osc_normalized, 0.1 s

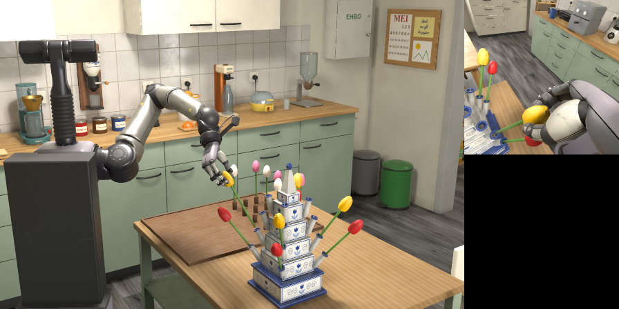R -89 -491 332, -20 -55 -81, -84 52 -15, 24, tips 13 19 104, 20 55 105, 5 56 105, -8 35 50. Base. Camera -1532 -477 833, 96 -2 -28, -2 -100 -1

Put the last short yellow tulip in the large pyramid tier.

[0.005, -0.005, -0.005, -0.010, -0.007, 0.014, 0.77, 0.000, 0.000, 0.000, 0.000, 0.000, 0.000, 0.000, 0.000, 0.000, 0.000, 0.000, 0.000, 0.000, 0.000, 0.000]
